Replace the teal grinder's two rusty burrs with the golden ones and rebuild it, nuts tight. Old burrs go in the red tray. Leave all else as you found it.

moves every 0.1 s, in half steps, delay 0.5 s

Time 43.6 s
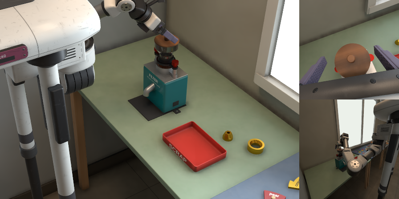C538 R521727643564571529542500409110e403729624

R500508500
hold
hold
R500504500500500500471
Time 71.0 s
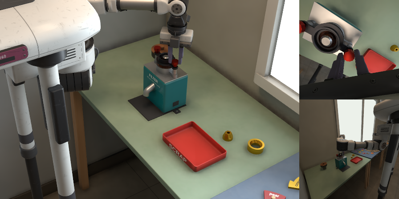C538 R527750629500600500598500478024e437698637

R500500500500380500500
R500500500500380500500
R500500500500380500500
R500500500500380500500
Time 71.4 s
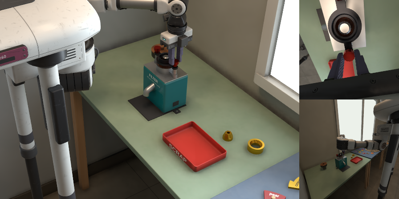C538 R527750629500600500573500569024e437696637

R500500500500380500500
R500500500499380498500
R500500500499380498500e499482496
R500500500500380500500
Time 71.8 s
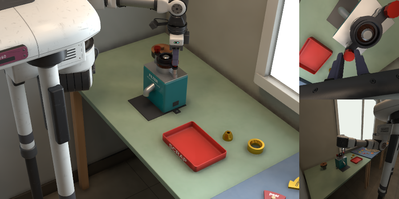C538 R527750629500600500495500600024e437691636

R500500500500380500500
R500500500499380498500
R500500500500380500500
R500500500500388500511
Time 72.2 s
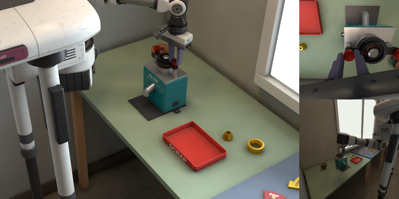C538 R527750629500600500420500560024e437686635

R500500500500424500500
R500500500500466500500
R500500500500490500500
hold
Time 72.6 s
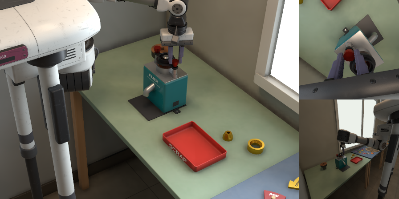C538 R527750629500600500402500478024e437681634

hold
hold
hold
R500500500500550500500e495520507
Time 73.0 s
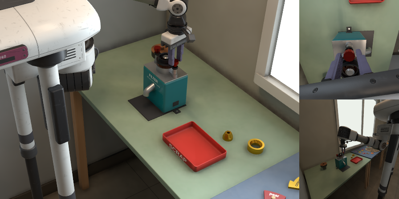C538 R527750629500600500429500430036e438677633

R500500500500598500500
R500500500500618500500
R500500500500618500500
R500500500500620500500
R500500500502620499500
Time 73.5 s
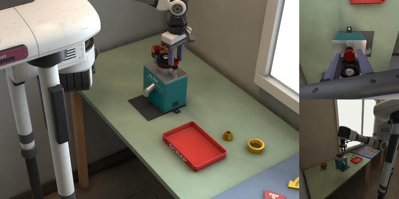C538 R527750629500600500430500429035e438677633

R500500500502620499500
R500500500500620500500e498532507
R501500502500620500500
R500502500500620500500
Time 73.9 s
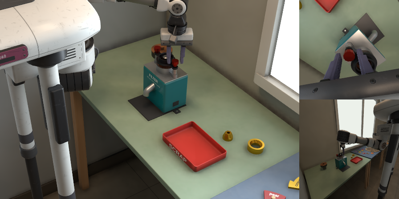C538 R527750629500600500400500508035e437683634

R500500500501620502500
R500500500501620502500
R500500500500620500500
R500500500500620500500
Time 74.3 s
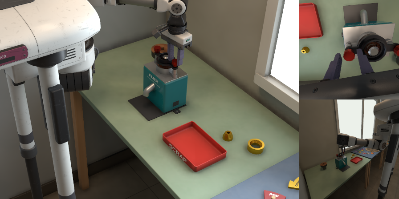C538 R527749629500600500442500582035e437688636

R500500500500620500500
R502500499500620500500
R500500500500620500500
R500500500500620500500e500524503
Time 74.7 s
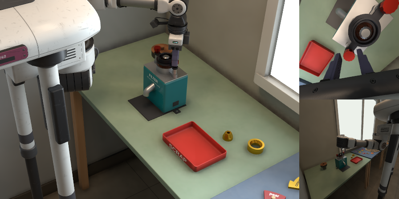C538 R527750629499600500525500597035e437693637

R500500500500620500500
R500500500500620500500
R500500500500620500500
R500500500500620500500
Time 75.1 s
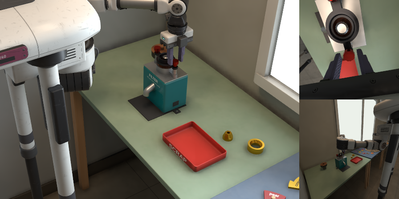C538 R527750629500600500585500553035e437696637

R500500500500620500500
R500500500502612499464
R500500500502574499500
R500500500500534500500
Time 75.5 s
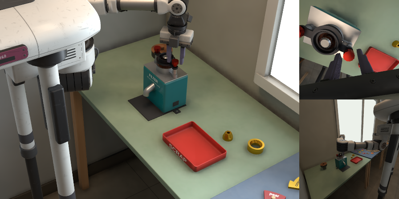C538 R527749629500600500591500459035e437700637

hold
R500500500500502500500
hold
hold
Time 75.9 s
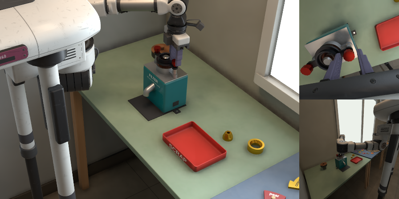C538 R527749629500600500533500406035e437702638

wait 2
R500500500500450500500
R500500500500400500500
R500500500500378500500
R500500500500376500500e497492500
R500500500500376500500
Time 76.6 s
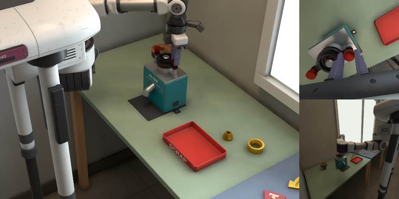C538 R527749629500600500526500403024e437702638

R500500500498376501500
R500500500498376501500
R500500500500376500500
R500500500500376500500
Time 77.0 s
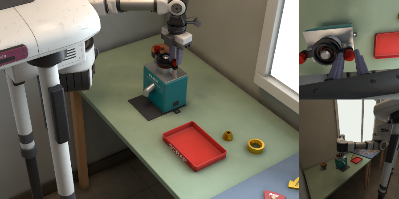C538 R527749629500600500573500432024e437700638

R500500500500376500500
R500500500500376500500
R500500500500376500500
R500500500500376500500
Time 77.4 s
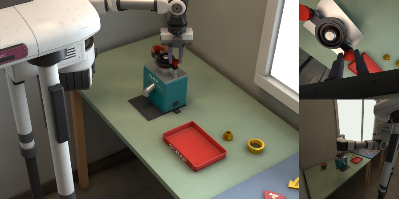C538 R527749629500600500600500504024e437698637

R500500500500376500500
R500500500500376500500
R500500500500376500500
R500500500500376500500
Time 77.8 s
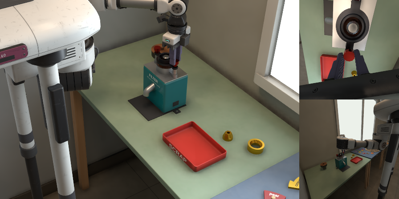C538 R527749629500600500550500586024e437694637

R500500500500376500500
R500500500500376500500e500482494
R500500500500376500500
R500500500500376500500
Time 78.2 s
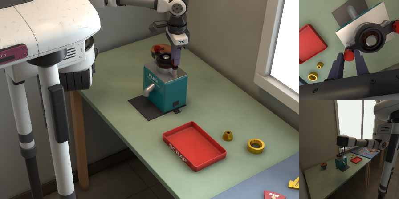C538 R527749629500600500464500593024e437690636

R500500500500376500500
R500500500500376500500
R500500500500384500500
R500496500500426500500
